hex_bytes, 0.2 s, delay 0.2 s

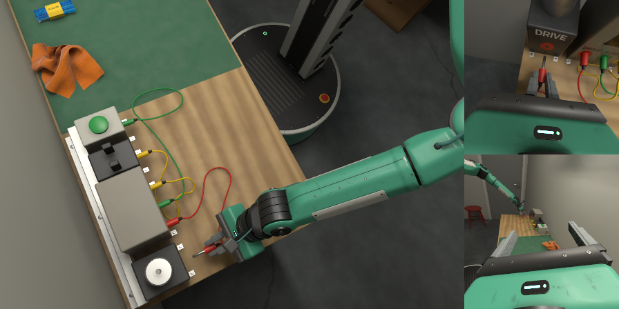R -209 488 923, 10 8 -99, -92 -38 -12, 110. L 50 854 50, -55 79 -27, -45 0 89, 15. Base. Camera 1706, 10 95 30, 99 -11 0

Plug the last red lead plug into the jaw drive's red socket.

8047FC80080080080000088181885C8267E67E7FFF800800800
